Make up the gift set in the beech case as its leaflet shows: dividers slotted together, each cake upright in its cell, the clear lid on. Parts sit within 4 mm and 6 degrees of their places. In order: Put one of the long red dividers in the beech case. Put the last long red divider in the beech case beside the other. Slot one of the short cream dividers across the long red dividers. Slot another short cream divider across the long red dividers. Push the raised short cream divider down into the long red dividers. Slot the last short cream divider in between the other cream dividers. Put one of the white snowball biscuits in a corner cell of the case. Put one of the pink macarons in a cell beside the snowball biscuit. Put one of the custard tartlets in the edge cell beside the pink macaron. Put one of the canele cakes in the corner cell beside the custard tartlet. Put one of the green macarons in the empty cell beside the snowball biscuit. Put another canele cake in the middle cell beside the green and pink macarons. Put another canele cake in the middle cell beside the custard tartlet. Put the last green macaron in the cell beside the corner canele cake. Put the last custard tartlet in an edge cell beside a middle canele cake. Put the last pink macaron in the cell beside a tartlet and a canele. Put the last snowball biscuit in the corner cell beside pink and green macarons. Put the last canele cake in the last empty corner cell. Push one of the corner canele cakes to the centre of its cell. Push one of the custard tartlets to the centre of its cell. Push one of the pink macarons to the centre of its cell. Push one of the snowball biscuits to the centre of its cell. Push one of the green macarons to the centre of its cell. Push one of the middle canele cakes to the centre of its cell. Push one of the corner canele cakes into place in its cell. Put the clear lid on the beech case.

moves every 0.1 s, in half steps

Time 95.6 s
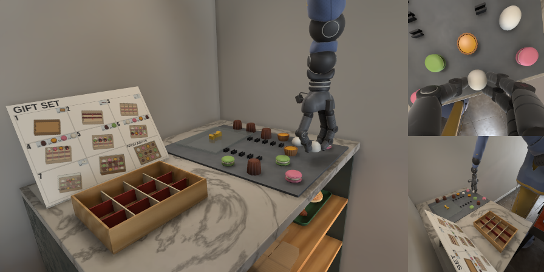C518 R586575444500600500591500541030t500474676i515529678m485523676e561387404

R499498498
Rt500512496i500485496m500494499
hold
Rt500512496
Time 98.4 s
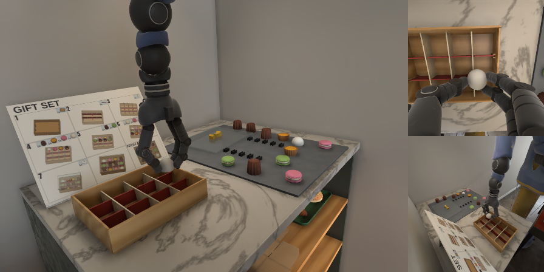C518 R468566401501600500576500565030t500473676i515529678m485523676e514378390

R380496452499492503500m500495499e434528497
R380496452501492502500t500512496
R380498452501492502500
R384504455498492501500e428538495
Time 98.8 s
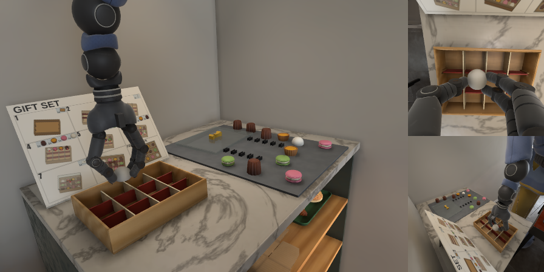C518 R442567392501600500572499570030t500473676i515529678m485522677e500383388

R397510459498494501500t500513496m500495498e428540495
R424512468t500515495i500483495m500493498e444536499
R456512479t500517494i500482494m500492497
R482506491t500518494i500481494m500491497
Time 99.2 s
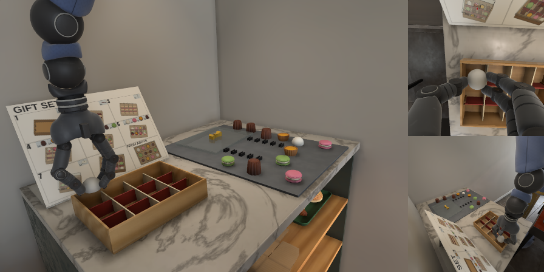C518 R427570387502600500570499571029t500474676i515529678m485522677e488388386

Rt500512496i500485496m500495499
Ri500486496m500496499
R504496498501498502500
hold
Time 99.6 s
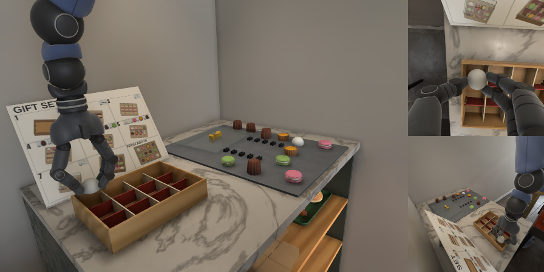C518 R427570387501600500570500572029t500474676i515529678m485522677e487389386

hold
hold
hold
R504496500
hold
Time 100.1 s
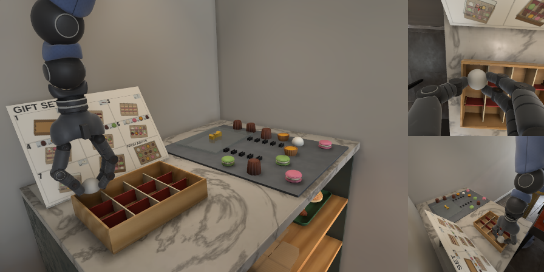C518 R427570387500600500570500572029t500474676i515529678m485522677e488389386

R504496500
hold
hold
hold
R503504496
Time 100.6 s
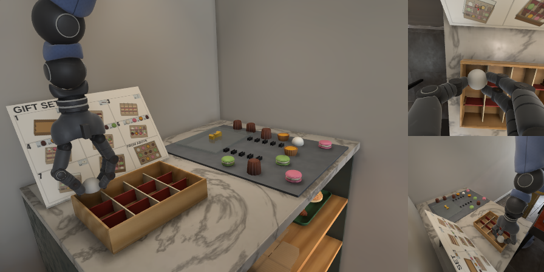C518 R427570387500600500570500572029t500474676i515529678m485522677e488389386

R504510496
R504514496
R503512496
R501506497499502503500
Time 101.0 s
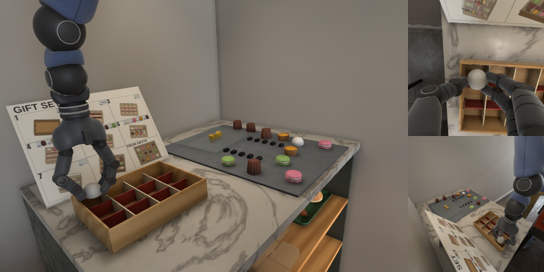C518 R428573386500600500570500572029t500474676i515529678m485522677e486391387

hold
R504496498500500500500
hold
Rt500509498i500489497m500496499
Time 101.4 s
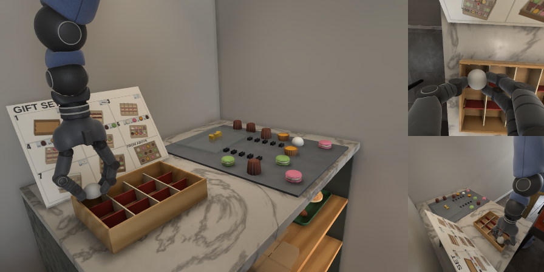C518 R428573386500600500570500571029t500474676i515529678m485522677e486391388

Rt500503499i500496499m500499500
Rt500499500i500501500m500501500
R503494496t500498500i500502500m500502500
Rt500497500i500503500m500504500
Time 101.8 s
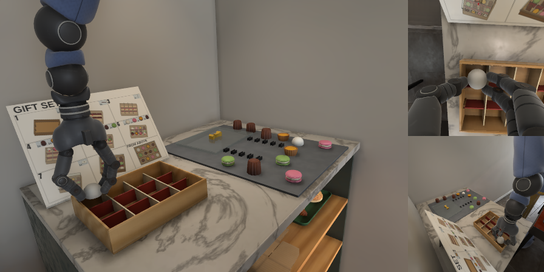C518 R428573386500600500570500571033t500472676i515531678m485524677e487391388

R501494497t500496500i500504500m500505500
R502492499t500486500i500512500m500514501
R502482499t500474500i500518500m500522501
R504470498t500469499i500516500m500521501
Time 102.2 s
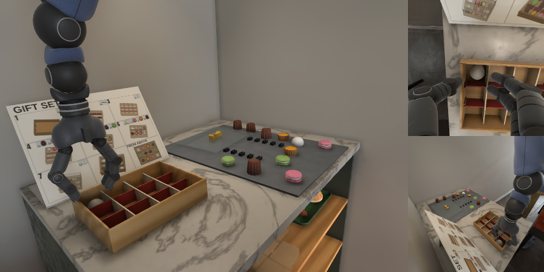C518 R428571386500600500570500571065t500455677i515544679m485540678e487390387

R512458501t500485499e532488511
R526454503t500498500m500507500e554492527
R556470510500502500500
R584490516500504500500
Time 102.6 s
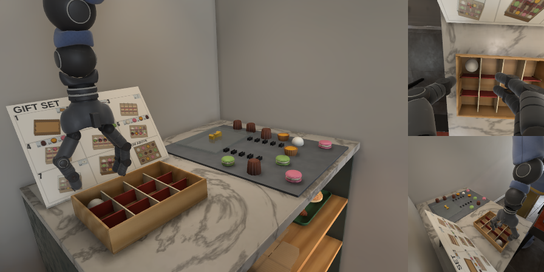C518 R436564388500600500571500571081t500447676i515551678m485550678e498386390

R605502519500504500500
R616502518500504500500e558484514
R622502520502506499500e555482508
R622502522501506497500e555484506
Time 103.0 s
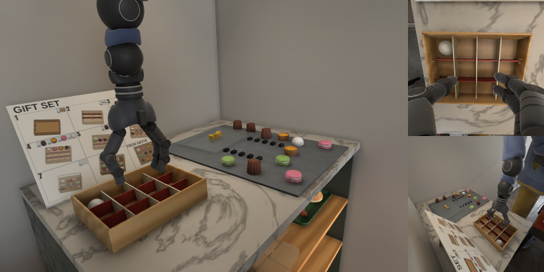C518 R460565392499600500573501568080t500448676i515551678m485550678e512381392

R622504522501508497500e555486506
R625504523501508497500e554486505
R622502522500508500500e551486504
R622502522500508500500
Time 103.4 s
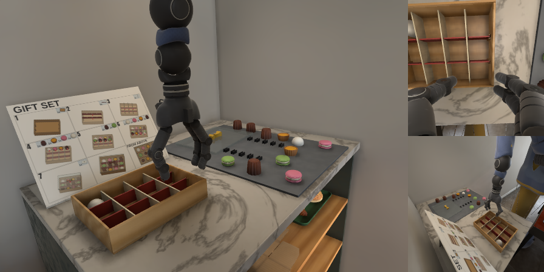C518 R486567397499600500577501564080t500448676i515551678m485550678e525377392

R622502522501508497500
R624504521501506497500
R623502524502506499500
R623502524500508500500
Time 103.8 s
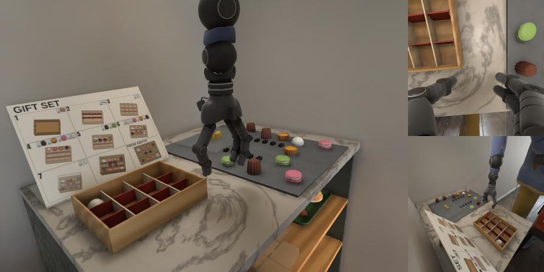C518 R511568402499600500580501560080t500448676i515551678m485550678e537374392

R622504522499508498500e542500504
R624504521501508497500e538502504
R622502522501506497500e540502505
R622502520500506500500e535506507
